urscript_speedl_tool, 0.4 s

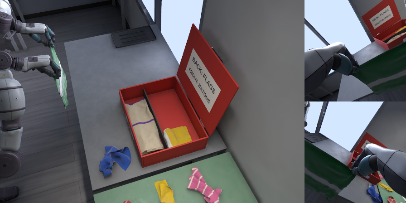R -485 948 932, 33 94 12, 88 -35 31, 0, tips 21 51 154, 30 66 156, 6 62 155. L -563 947 1165, 32 94 12, -89 34 -31, 0, tips 21 -50 154, 30 -63 155, 6 -62 156. Base. Camera 1254, 0 78 63, 100 0 0

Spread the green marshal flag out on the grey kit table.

speedl(in_tool([0.000, 0.000, 0.000, 0.00, 0.00, 0.00]), a=5) # right
rq_move(255) # right
set_thumb([0.000, 0.000, 0.000]) # right
set_index([0.000, 0.000, 0.000]) # right
set_middle([0.000, 0.000, 0.000]) # right
speedl(in_tool([0.000, 0.000, 0.000, 0.00, 0.00, 0.00]), a=5) # left
rq_move(255) # left
set_thumb([0.000, 0.000, 0.000]) # left
set_index([0.000, 0.000, 0.000]) # left
set_middle([0.000, 0.000, 0.000]) # left
set_base([-0.005, 0.146, 0.005])
